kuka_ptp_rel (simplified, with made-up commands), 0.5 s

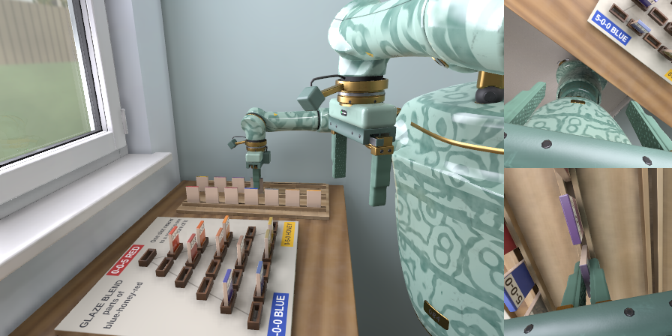R joints 119 109 -105 97 -131 110 -20, 307 -634 53, 1 0 -100, -46 -89 0, 7. L joints 140 11 -86 109 -87 107 -120, 328 -14 275, 0 0 -100, -7 -100 0, 110. Torso joints 229. Base. Camera 611 428 466, -25 -92 -31, -96 28 -4

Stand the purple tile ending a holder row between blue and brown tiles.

R: PTP_REL {A1 -4.20, A2 -0.97, A3 11.36, A4 0.76, A5 -3.29, A6 10.67, A7 -0.38}
R: GRIP(0.3)
